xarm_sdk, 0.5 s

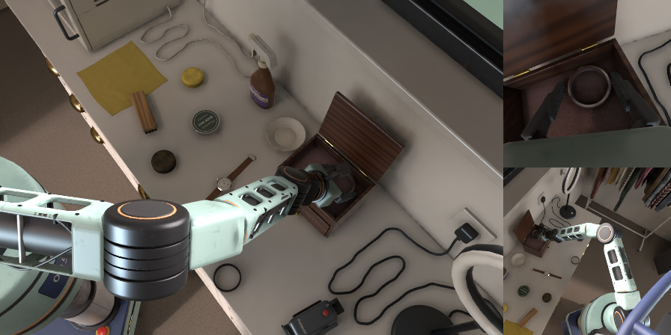R 747 274 110, 58 45 -68, 62 -79 0, 72. Camera 574 -168 1066, -4 43 -90, 99 12 1
arm.set_servo_cartesian([747.4, 273.7, 110.3, 179.9, -47.3, 38.3])
arm.set_gripper_position(765)

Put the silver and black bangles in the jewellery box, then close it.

arm.set_servo_cartesian([726.9, 256.6, 156.7, 180.0, -47.2, 37.7])
arm.set_gripper_position(850)
